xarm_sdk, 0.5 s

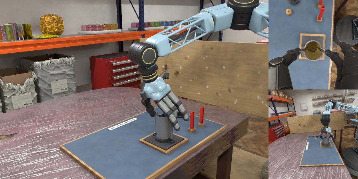R 702 217 144, -6 -34 -94, -99 12 3, 81, tips 0 -54 176, 30 95 176, 0 51 178, -30 94 176. Base. Camera 200 962 523, 63 -72 -29, -76 -65 -3
arm.set_servo_cartesian([701.9, 217.4, 143.7, 178.4, -20.1, -96.1])
arm.set_gripper_position(454)
arm.move_thumb(0.0, -54.0, 176.0)
arm.move_index(30.3, 94.8, 176.2)
arm.move_middle(0.0, 50.6, 177.8)
arm.move_ring(-30.3, 94.4, 176.0)
base.move(0.0, 0.0, 0.0)

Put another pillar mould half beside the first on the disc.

arm.set_servo_cartesian([702.9, 217.2, 137.8, 178.2, -20.5, -95.5])
arm.set_gripper_position(373)
arm.move_thumb(0.0, -28.6, 172.4)
arm.move_index(30.3, 94.0, 175.8)
arm.move_middle(0.0, 11.7, 168.8)
arm.move_ring(-30.3, 94.8, 175.9)
base.move(0.1, 0.0, 0.0)
